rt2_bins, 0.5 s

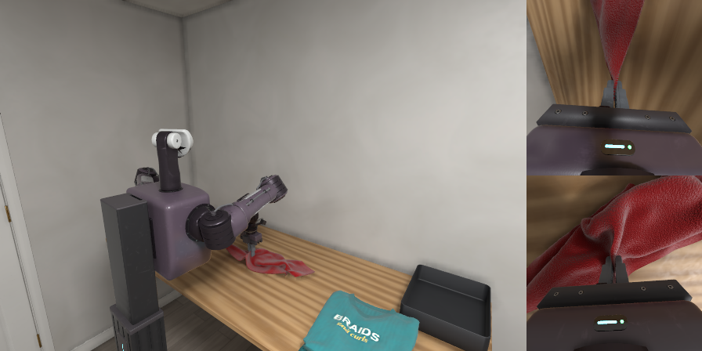R 485 33 60, 3 0 -100, 0 -100 0, 5. L 427 238 96, 48 0 -88, -88 0 -48, 3. Base. Camera -413 -844 779, 73 64 -24, 66 -75 0

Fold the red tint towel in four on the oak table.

0 126 134 122 128 128 128 246 126 134 124 128 130 128 255 128 128 128
